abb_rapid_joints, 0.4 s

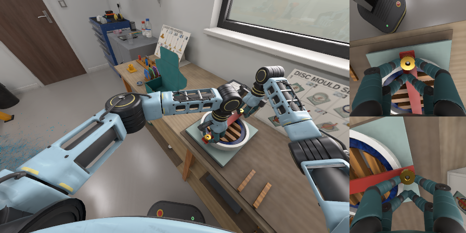R joints 61 29 -36 61 47 -107 72, 593 -311 94, 0 0 -100, 52 -85 0, 20, tips 17 -19 130, 19 18 130, -19 5 131, -19 -4 131. L joints 82 -8 -87 69 81 -91 -68, 432 -123 95, 0 0 -100, 82 57 0, 21, tips 20 18 130, 19 -19 131, -19 -5 131, -19 4 131. Torso joints 680. Base. Camera 131 6 556, 65 8 -76, 12 -99 0
T_ROB_R: MoveAbsJ [60.9,29.1,-36.3,61.0,47.3,-106.8,71.6], vmax, fine, tool0;
T_ROB_R: g_MoveTo 20.3;
T_ROB_R: Set_thumb [17.4,-18.7,129.9];
T_ROB_R: Set_index [18.6,17.8,130.3];
T_ROB_R: Set_middle [-18.6,5.2,130.9];
T_ROB_R: Set_ring [-18.6,-4.1,130.6];
T_ROB_L: MoveAbsJ [82.2,-8.2,-86.6,69.3,81.1,-91.3,-67.9], vmax, fine, tool0;
T_ROB_L: g_MoveTo 21.3;
T_ROB_L: Set_thumb [19.9,18.5,129.9];
T_ROB_L: Set_index [18.6,-19.1,130.6];
T_ROB_L: Set_middle [-18.6,-5.3,130.7];
T_ROB_L: Set_ring [-18.6,4.1,130.9];
Set_torso [679.6];
Set_base [0.0,0.0,0.0];

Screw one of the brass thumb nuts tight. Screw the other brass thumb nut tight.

T_ROB_R: MoveAbsJ [61.2,28.9,-36.5,60.5,47.3,-106.7,70.3], vmax, fine, tool0;
T_ROB_R: g_MoveTo 5.3;
T_ROB_R: Set_thumb [18.1,4.6,118.8];
T_ROB_R: Set_index [18.6,-17.2,109.6];
T_ROB_R: Set_middle [-18.6,-30.7,104.0];
T_ROB_R: Set_ring [-18.6,30.0,103.0];
T_ROB_L: MoveAbsJ [82.0,-8.2,-86.5,69.1,80.9,-91.4,-66.8], vmax, fine, tool0;
T_ROB_L: g_MoveTo 6.0;
T_ROB_L: Set_thumb [18.5,-5.9,118.4];
T_ROB_L: Set_index [18.6,16.9,109.8];
T_ROB_L: Set_middle [-18.6,29.5,103.4];
T_ROB_L: Set_ring [-18.6,-31.2,103.1];
